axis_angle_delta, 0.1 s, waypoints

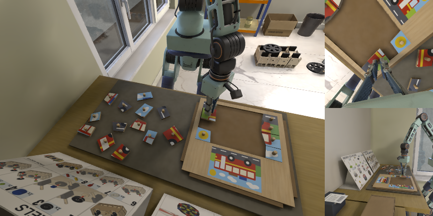R 413 179 64, 0 1 -100, 88 -47 0, 11. Base. Camera 825 151 576, -57 -25 -78, -32 94 -7

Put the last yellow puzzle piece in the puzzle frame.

position: 0.0 -0.1 -0.2; rotation: 0.06 -0.29 -0.95 0.2; gripper: 0.0
base: 0.1 0.0 0.0
